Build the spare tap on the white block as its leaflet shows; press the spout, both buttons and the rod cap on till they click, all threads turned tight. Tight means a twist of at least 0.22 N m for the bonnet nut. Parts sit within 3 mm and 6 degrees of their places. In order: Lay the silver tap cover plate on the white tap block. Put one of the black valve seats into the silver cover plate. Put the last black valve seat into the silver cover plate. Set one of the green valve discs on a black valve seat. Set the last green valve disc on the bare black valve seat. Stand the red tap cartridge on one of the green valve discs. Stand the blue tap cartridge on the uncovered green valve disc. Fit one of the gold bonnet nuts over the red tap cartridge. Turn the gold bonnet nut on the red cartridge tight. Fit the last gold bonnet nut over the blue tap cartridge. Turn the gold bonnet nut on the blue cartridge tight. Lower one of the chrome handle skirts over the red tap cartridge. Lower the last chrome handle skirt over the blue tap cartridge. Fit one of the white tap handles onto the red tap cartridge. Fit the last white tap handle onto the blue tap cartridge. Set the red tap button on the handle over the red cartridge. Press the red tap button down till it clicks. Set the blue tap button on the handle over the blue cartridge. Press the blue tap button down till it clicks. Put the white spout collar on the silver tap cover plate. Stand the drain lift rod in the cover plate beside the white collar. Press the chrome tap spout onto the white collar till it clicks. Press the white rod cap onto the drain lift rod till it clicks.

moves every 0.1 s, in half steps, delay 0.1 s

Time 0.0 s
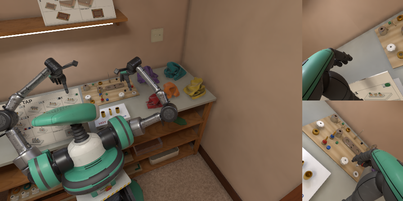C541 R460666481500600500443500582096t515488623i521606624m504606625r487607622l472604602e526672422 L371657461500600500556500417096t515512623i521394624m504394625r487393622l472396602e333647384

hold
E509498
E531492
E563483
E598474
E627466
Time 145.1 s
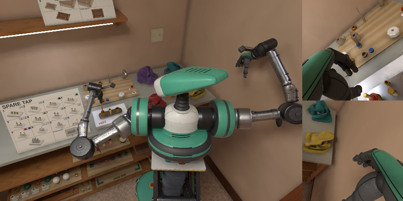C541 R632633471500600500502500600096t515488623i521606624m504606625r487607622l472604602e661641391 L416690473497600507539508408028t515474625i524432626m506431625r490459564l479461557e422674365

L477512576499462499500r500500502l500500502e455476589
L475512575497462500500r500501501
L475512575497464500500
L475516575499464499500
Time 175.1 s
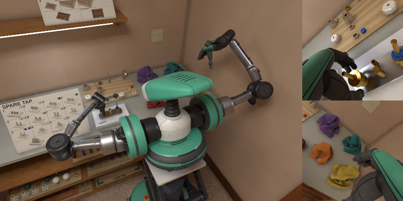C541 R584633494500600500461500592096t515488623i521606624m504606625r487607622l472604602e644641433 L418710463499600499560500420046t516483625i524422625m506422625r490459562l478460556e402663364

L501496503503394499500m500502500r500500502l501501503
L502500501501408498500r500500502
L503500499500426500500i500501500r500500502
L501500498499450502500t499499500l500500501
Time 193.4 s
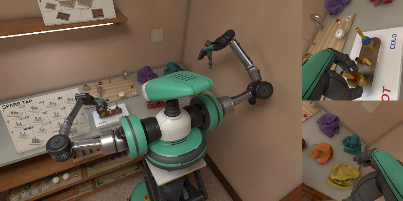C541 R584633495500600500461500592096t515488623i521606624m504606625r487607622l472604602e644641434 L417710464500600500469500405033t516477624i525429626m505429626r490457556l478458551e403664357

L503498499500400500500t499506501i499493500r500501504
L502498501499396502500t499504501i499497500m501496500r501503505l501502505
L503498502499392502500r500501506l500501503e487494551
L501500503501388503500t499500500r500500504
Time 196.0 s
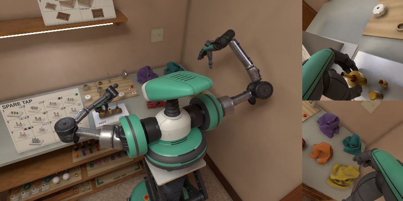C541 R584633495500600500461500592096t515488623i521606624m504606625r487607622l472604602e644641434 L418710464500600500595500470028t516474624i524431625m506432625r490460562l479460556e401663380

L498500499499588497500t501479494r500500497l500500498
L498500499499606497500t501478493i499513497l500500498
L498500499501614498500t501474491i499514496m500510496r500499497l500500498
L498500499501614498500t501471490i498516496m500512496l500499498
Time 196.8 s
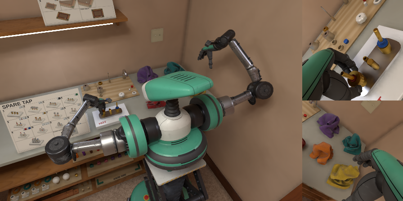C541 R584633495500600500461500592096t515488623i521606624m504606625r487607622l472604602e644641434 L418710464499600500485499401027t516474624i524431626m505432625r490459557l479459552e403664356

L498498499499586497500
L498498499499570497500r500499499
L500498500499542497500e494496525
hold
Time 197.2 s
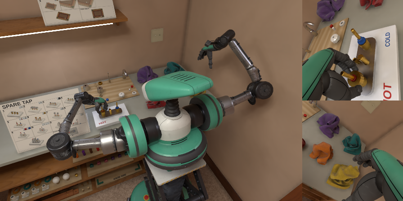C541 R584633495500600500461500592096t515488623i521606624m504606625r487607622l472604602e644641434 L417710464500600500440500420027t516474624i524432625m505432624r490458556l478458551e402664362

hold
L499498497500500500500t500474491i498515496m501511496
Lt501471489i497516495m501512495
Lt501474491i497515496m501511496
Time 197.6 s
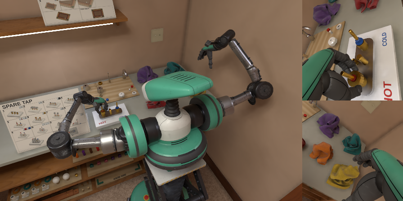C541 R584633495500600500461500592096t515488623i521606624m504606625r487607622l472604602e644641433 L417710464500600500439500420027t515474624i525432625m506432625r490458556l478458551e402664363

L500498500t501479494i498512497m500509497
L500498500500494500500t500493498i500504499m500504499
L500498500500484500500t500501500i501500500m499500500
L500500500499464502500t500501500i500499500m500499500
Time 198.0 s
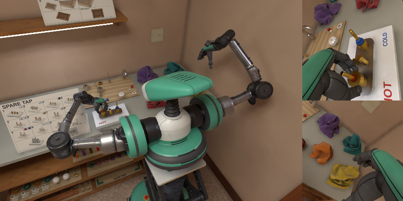C541 R584633495500600500461500592096t515488623i521606624m504606625r487607622l472604602e644641433 L417710464500600500443500418029t514475624i525431626m506431625r490458556l478458551e402664362

L498500499497444501500t500501500i500498500m500498500
L498500499500424500500t501502500i499498500m500498500
L501500498500410500500t501506500i499495500m500494500r500501501l500501501
L503500499500400500500t501507500i499494500m500494500r500503503l500501504
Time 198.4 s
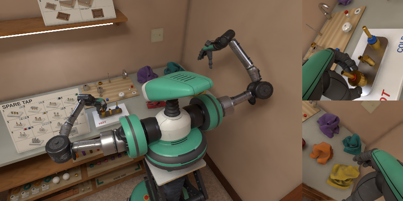C541 R584633495500600500461500592096t515488623i521606624m504606625r487607622l472604602e644641434 L417710464500600499488499401035t515478624i524427626m506428625r490458556l478459551e403664356

L503498499499396502500t500505500i499496500m500496500r500502506l500501503
L502498501501394503500t500502500i500499500m500499500l501501505
L502498504501390503500l501501504e487492567
L501500503501388503500r500500502l501501504
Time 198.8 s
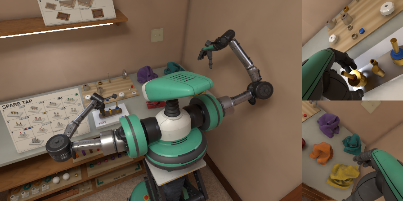C541 R584633494500600500461500592096t515488623i521606624m504606625r487607622l472604602e644641433 L418710464501600500558499418044t515483624i524424626m506424625r490460562l478460557e402663362

L501498503499392502500r500500502
L502500501499406502500r500500502
L503500499497424501500r500500502l500500501
L501500498497448501500r500500502
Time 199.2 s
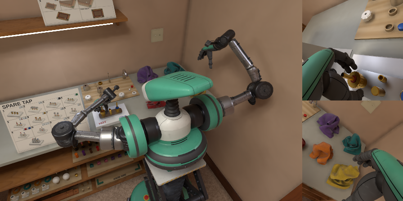C541 R584633495500600500461500592096t515488623i521606624m504606625r487607622l472604602e644641433 L418710464500600501596500471044t515483624i524424626m506424625r490460564l479461559e401663380

L501500498497474501500
hold
hold
hold
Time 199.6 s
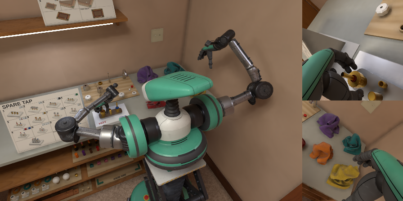C541 R584633495500600500461500592096t515488623i521606624m504606625r487607622l472604602e644641433 L418710464500600500598500482044t515483624i524424626m506424625r490460566l478461559e402663384

Lt500495500i500506500m500505500
hold
Lt500495500i500507500
Lt500496500i500507500m500505500
Lt500496500i500504499m500505500
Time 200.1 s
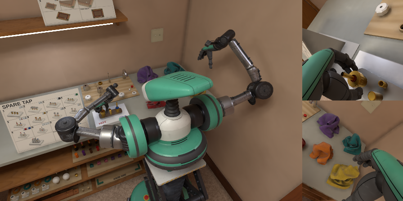C541 R584633495500600500461500592096t515488623i521606624m504606625r487607622l472604602e644641433 L418710464500600500598500482035t515478624i524429626m506428625r490460566l478461559e402663384

Lt500496500i499501499
Lt500495499i499506499m500502499
Lt501484496i498512498m500506498r500499498l501500498
Lt502479494i498515497m500509497r500500497
Lm500510496l501500497
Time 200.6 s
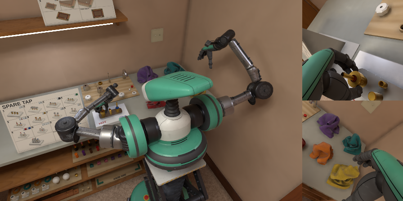C541 R584633495500600500461500592096t515488623i521606624m504606625r487607622l472604602e644641433 L418710464500600500598500482029t515475624i524432626m506431625r490460565l479461559e402663384

L500498500500512500500t501479494i498515496m500511497r500500497
L500498500500532500500t501478493m500511496r500500497l501500497
L500500500501558498500
L499500497501582498500r500500497l500500498
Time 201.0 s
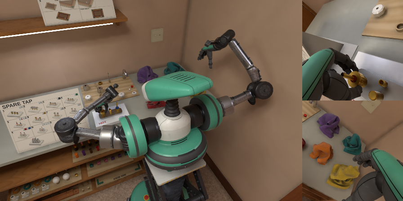C541 R584633495500600500461500592096t515488623i521606624m504606625r487607622l472604602e644641434 L418710464500600500595500468028t515475624i524433626m506432625r490460561l479461555e401663378

L499500497501600498500t503477493l500500498
L499500497498612499500t503474492i497516495m499511496r500499497l500500498
L499500497499616497500t503470490i497518494m499513495l500499498
L499500497501610498500
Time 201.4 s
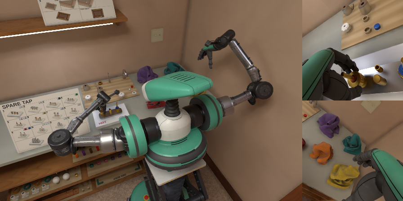C541 R584633495500600500461500592096t515488623i521606624m504606625r487607622l472604602e644641433 L418710464500600499560499420028t515475624i524433626m506432625r490460559l479461553e402664364

L498500499501604498500r499499499l500499499
L498500499501600498500l500499499
L498500499499598497500
L498500499501590498500r500499499l500499499
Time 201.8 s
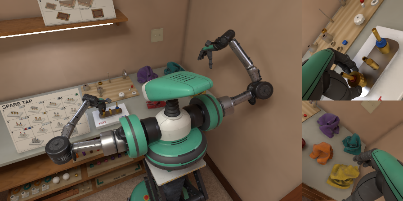C541 R584633495500600500461500592096t515488623i521606624m504606625r487607622l472604602e644641433 L418710464499600500481500402027t515475624i524433626m505432625r490459557l478459552e403664357

L498500499499578497500e491492534
L498498499499550497500
L498498499499522497500
hold
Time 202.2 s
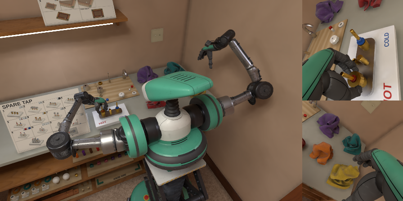C541 R584633495500600500461500592096t515488623i521606624m504606625r487607622l472604602e644641434 L418710464500600500440500420027t515475624i524433626m505433625r490458556l478458551e402663362

hold
hold
hold
L498500499499494502500t502473491i497516495m500512496r500499500
L498500499499484502500t501488497i499507498m500505498
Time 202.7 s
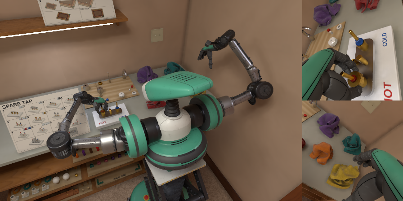C541 R584633495500600500461500592096t515488623i521606624m504606625r487607622l472604602e644641433 L418710464500600500440500420027t515475624i524433626m505433625r490458556l478458551e402663362

L498500499498464499500t500501500i500499500m500499500r500501500
L498500499498442499500i500499500r500501500
L499500497497420501500t501502500i500499500m500499500
L499500497499406502500t501502500i500499500m500498500
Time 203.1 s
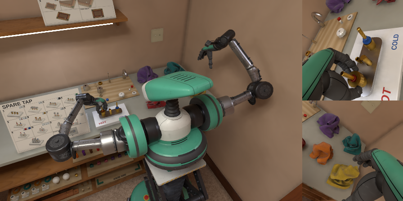C541 R584633495500600500461500592096t515488623i521606624m504606625r487607622l472604602e644641434 L418710464500600499473499404031t515476624i525430626m505430625r490458556l478458551e403663357

L500500500502398501500t500504500i499497500m500497500
L500500500502396501500t500506500i499492499m500492500r500500503l500501504
L502498501500394500500i498492499m501492500r500501503l500501503
L502498501499390502500t500503500i499496499m501496500r500501507l501502506
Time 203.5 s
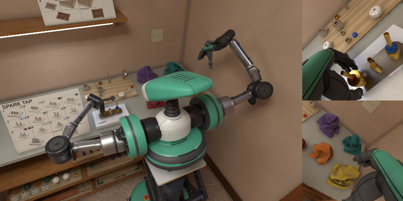C541 R584633494500600500461500592096t515488623i521606624m504606625r487607622l472604602e644641434 L418710463501600500543499410044t515482624i524423626m506423625r490459558l478459553e402663359

L501498503499388502500i500501500m501501500l500501503e488492591
L501498503501394503500l500500503
L501498503499408502500m500502500r500500502l500500502
L503500499497426501500r500500502
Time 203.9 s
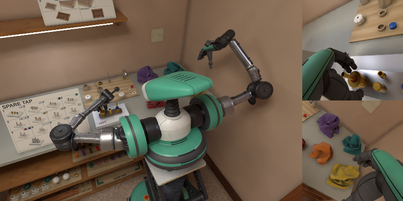C541 R584633495500600500461500592096t515488623i521606624m504606625r487607622l472604602e644641433 L418710464500600501589500454044t515483624i524424626m507424625r490459563l478460557e401662372

L501500498497450501500r500500502
L501500498r500500502l501500501
L500500500497494501500
hold
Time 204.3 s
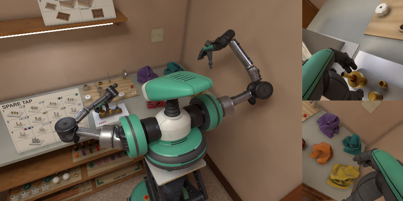C541 R584633495500600500461500592096t515488623i521606624m504606625r487607622l472604602e644641434 L418710464500600500598500482044t515483624i524424626m506424625r490460566l479460559e402663384

Lt500499500i500501500l500501501
L500500500500500500500t500495500i500506500m500505500
hold
Lt500495500i500506500m500505500
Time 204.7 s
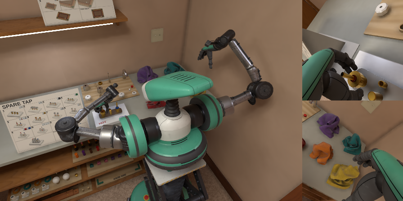C541 R584633495500600500461500592096t515488623i521606624m504606625r487607622l472604602e644641434 L418710464500600500598500482036t515479625i524429626m506428625r490460566l479461560e402663384

Lt500495500i500506500m500505500
Lt500496500i500501500m500505500
Lt500499500m500505500
Lt500493499i499506499m500503499r500500499l500499499
Lt501481495i498512497m499508497r500500497l501499498
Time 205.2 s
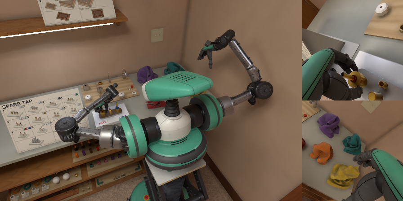C541 R584633495500600500461500592096t515488623i521606624m504606625r487607622l472604602e644641434 L418710464500600500598500482030t515476625i524431626m507431626r490460566l478461559e402663384

Lt502478494i498513497m499509496l501500497
Lr500500497l501499497
L501498498500514500500t502478493i498514496m500511496r500500497
L501500498500534500500r500500497l500500498
L498500499500560500500t502478493r500500497l500500498
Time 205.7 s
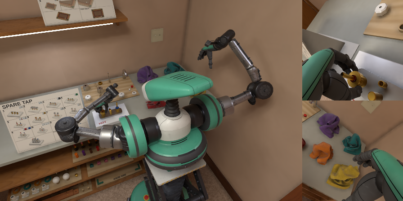C541 R584633495500600500461500592096t515488623i521606624m504606625r487607622l472604602e644641434 L418710464500600500597500476028t515475624i524432626m506432625r490460562l479460556e401663381

L498500499499584497500t502477493i498515496m500511496r500500497l500500498
L498500499499602497500t502475492m500512496l500499498
L498500499501614498500t502472490i498517495m500513495r500499497l500499498
L499500497501616498500t502470490l500499498
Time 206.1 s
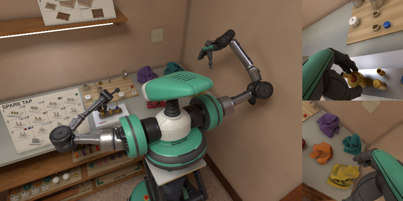C541 R584633495500600500461500592096t515488623i521606624m504606625r487607622l472604602e644641434 L418710464500600499566499425028t516475624i524432626m506433625r490460559l479460553e402664363

L499500497501610498500l500499498
L500500500501604498500i498518495r499499499
L498500499501600498500
L498500499499598497500
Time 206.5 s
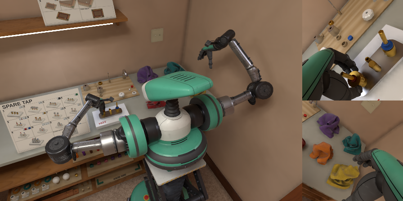C541 R584633495500600500461500592096t515488623i521606624m504606625r487607622l472604602e644641434 L418710464499600499496499400027t516475624i525432626m506433625r490458557l478458551e403664356

L500500500499588497500r500499499
L500500500499574497500e491496537
L500498500501548498500
L500498500500522500500
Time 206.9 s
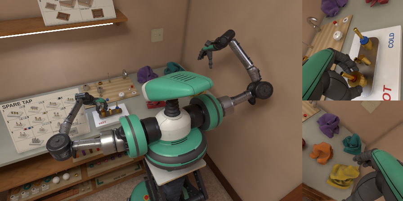C541 R584633495500600500461500592096t515488623i521606624m504606625r487607622l472604602e644641434 L418710464500600500443500418027t516475624i525433626m506433625r490458556l478458551e402664362

hold
hold
L499498497500492500500t501475492i497515496m500511496
L499498497500482500500t500489498i499506499m500505499
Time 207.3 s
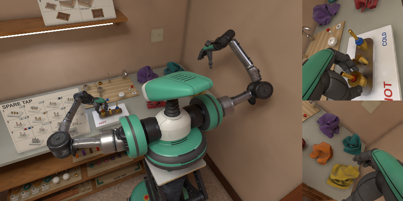C541 R584633495500600500461500592096t515488623i521606624m504606625r487607622l472604602e644641433 L418710464500600500439500420027t516475624i525433626m506433625r490458556l478458551e402664362

L501500498500464500500t500501500i500499500m499500500
L501500498499444502500t501501500m500499500
L499500497499424502500t501501500i500498500m500499500
L500500500500410500500t501502500i500498500m500498500
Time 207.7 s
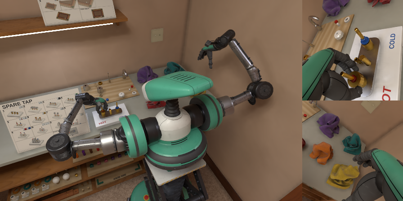C541 R584633495500600500461500592096t515488623i521606624m504606625r487607622l472604602e644641433 L418710464499600500465499406032t515477625i526431626m506430626r490458556l478458551e403664357

L500500500500402500500t501504499i500495499m500497499r500500501
L502500501500398500500t500506500i499493499m500493499r500502503l500500503
L502498501501392503500i499495500m500494500r500502506l500501503
L502498501501388503500i499498500m500497500r500501504l501502506e489494568
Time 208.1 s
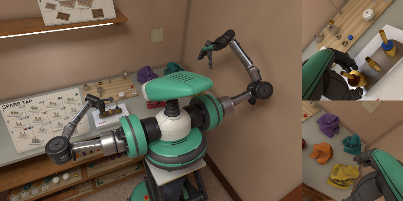C541 R584633494500600500461500592096t515488623i521606624m504606625r487607622l472604602e644641434 L418711464500600499532499405041t516481624i525425625m506425625r490459558l478458552e402664359

L502498501501388503500t500501500i499500500r500500503
L502498501499394502500m500501500r500500502l500500503e493488599
L502502501499406502500r500500502l500500502
L502500501499424502500r500500502l500500502
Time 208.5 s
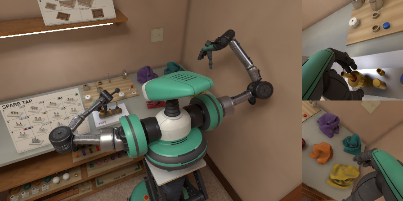C541 R584634495500600500461500592096t515488623i521606624m504606625r487607622l472604602e644641434 L418710464500600501588500453044t515483624i524424625m506424625r490459562l478460557e401662377

L502500501497448501500r500500502
L501498498497474501500r500500502
Lr500500502l500501501
hold
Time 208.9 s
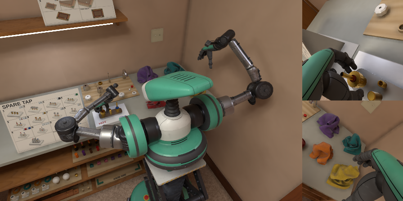C541 R584633495500600500461500592096t515488623i521606624m504606625r487607622l472604602e644641434 L418710464500600500598500482044t515483624i524424625m506424625r490459565l478460559e402662384

L500500500
Lt500495500i500505500m500505500
hold
Li500505500m500505500
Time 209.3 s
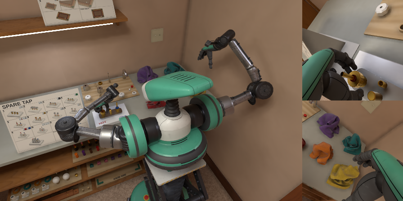C541 R584633495500600500461500592096t515488623i521606624m504606625r487607622l472604602e644641434 L418710464499600500598500482037t516480624i524427625m506428625r490459566l478461560e402662384

Lt499496500i500505500m500505500
Lt499496500i500505500m500501500
Lt500496500i499500500m500499500
Lt500499500i500501500m500501500
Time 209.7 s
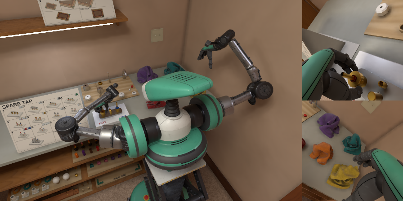C541 R584633495500600500461500592096t515488623i521606624m504606625r487607622l472604602e644641434 L418710464499600500598501482031t515475624i524430626m506429626r490459566l478461560e402662384

Lt501489498i499506499m500507498r500500499l501500499
Lt502479494i499513497m500513496r500500497l501500497
Lt503471490i498517495m499516494
L500500500500512500500r500500497
L500498500500532500500t503471489i498516495m499515494r500500497l501499497
L500498500501558498500t502471490m500514495
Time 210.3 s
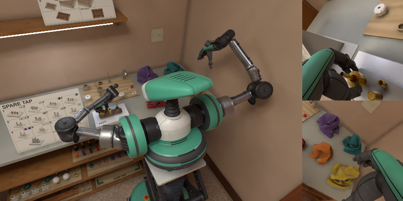C541 R584633495500600500461500592096t515488623i521606624m504606625r487607622l472604602e644641434 L418711464499600500596501473027t515474624i524432625m505432625r490460562l479461557e402662382

L498500499499582497500r500500497
L498500499499600497500r500500497l500500498
L499500497501612498500
L499500497501616498500r500499497l500500498
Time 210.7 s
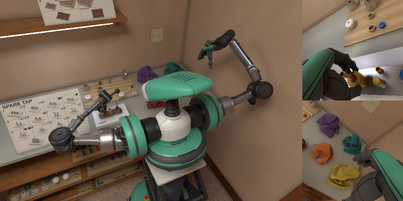C541 R584633494500600500461500592096t515488623i521606624m504606625r487607622l472604602e644641434 L418711464500600499560500420027t515474624i525432625m505432625r490460559l479460554e402663364

L498500499501610498500
L498500499501604498500
L498500499499600497500t502471489r499499499l500499499
L500500500499600497500
